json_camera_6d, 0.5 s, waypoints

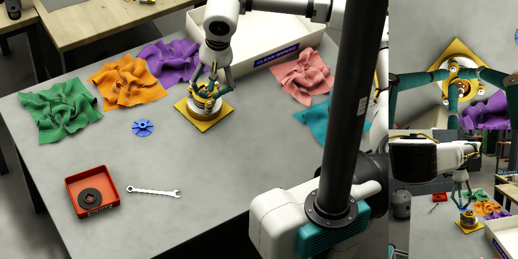R 43 -97 1706, -6 54 84, -81 -52 28, 15, tips 0 -14 200, 12 7 199, -12 7 200. Base. Camera 1468, 6 -57 -82
{"arm": {"position": [0.043, -0.097, 1.706], "rotation": [-0.588, 0.657, -0.472, -0.806, -0.522, 0.278], "gripper": 0.015, "thumb": [0.000, -0.014, 0.200], "index": [0.012, 0.007, 0.199], "middle": [-0.012, 0.007, 0.200]}, "base": [0.000, 0.000, 0.000]}

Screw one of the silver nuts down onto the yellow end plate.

{"arm": {"position": [0.040, -0.080, 1.729], "rotation": [-0.567, 0.695, -0.443, -0.821, -0.525, 0.227], "gripper": 0.015, "thumb": [0.000, -0.014, 0.200], "index": [0.012, 0.007, 0.199], "middle": [-0.012, 0.007, 0.200]}, "base": [0.000, 0.000, 0.000]}
